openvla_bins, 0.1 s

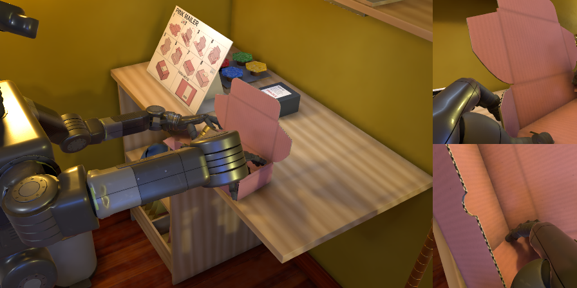R 76 116 1317, 30 87 39, 45 -49 74, 96, tips 13 -14 122, 22 105 123, 4 142 112, -16 136 106, -35 119 91. L -6 -13 1528, 67 74 -1, -72 66 20, 39, tips 56 -11 119, 21 -57 126, 5 -73 126, -12 -106 122, -28 -104 102. Base. Camera 1797, 4 -81 -58

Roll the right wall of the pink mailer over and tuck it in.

130 128 125 125 115 123 255 126 129 128 128 128 128 128 128 128 128 128 128 128 128 128 128 128 128 128 128 128 152 128 128 128 128 128 128 128 128 128 128 128 128 128 128 128 128 128 128
